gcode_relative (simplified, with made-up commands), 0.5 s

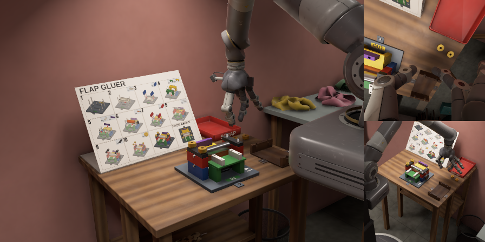R 641 -227 121, -1 0 -100, 20 -98 -1, 36, tips 0 -31 176, 30 124 157, 0 29 178, -30 123 158. Base. Camera -238 735 547, 74 -60 -32, -64 -77 -4

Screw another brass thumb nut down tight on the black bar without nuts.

G91 G1 X35.5 Y-87.6 Z-49.1 A-0.2 B-0.3 C17.5 S36.5
